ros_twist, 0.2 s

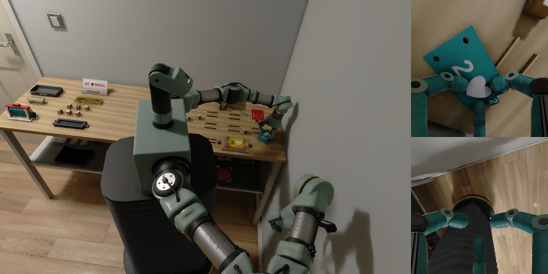R 394 -333 230, 0 1 -100, -87 -49 -1, 36, tips 0 -26 133, 23 13 133, -23 13 133. L 603 352 8, -13 10 -99, -76 63 17, 36, tips 0 26 133, 22 -13 132, -22 -13 133. Base. Camera 47 -649 990, 14 71 -69, 99 -14 5

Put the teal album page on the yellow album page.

right_twist: {linear: {x: 0.000, y: 0.000, z: 0.000}, angular: {x: 0.00, y: 0.00, z: 0.00}}
right_gripper: {position: 0.037}
right_thumb: {thumb_x: 0.000, thumb_y: 0.000, thumb_z: 0.000}
right_index: {index_x: 0.000, index_y: 0.000, index_z: 0.000}
right_middle: {middle_x: 0.000, middle_y: 0.000, middle_z: 0.000}
left_twist: {linear: {x: 0.001, y: -0.001, z: -0.002}, angular: {x: 0.00, y: 0.00, z: 0.00}}
left_gripper: {position: 0.026}
left_thumb: {thumb_x: 0.000, thumb_y: -0.012, thumb_z: 0.000}
left_index: {index_x: -0.010, index_y: 0.007, index_z: 0.000}
left_middle: {middle_x: 0.010, middle_y: 0.005, middle_z: 0.000}
cmd_vel: {linear: {x: 0.000, y: 0.000}, angular: {z: 0.00}}
